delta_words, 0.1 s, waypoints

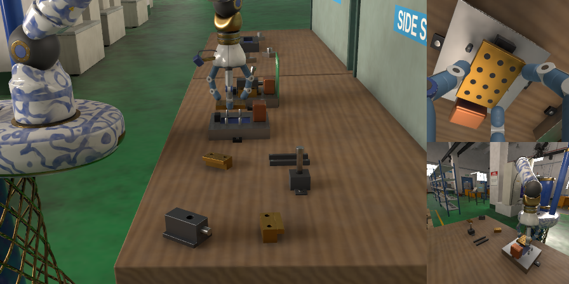R 30 357 1306, 0 100 6, 7 -6 100, 65, tips 0 -44 151, 34 19 146, -34 19 146. Base. Camera 449, -2 35 94, 100 5 0

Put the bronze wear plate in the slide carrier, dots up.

R right 5 away 1 tipaway 0 close 15t500522496i497487498m502487498 B500500500
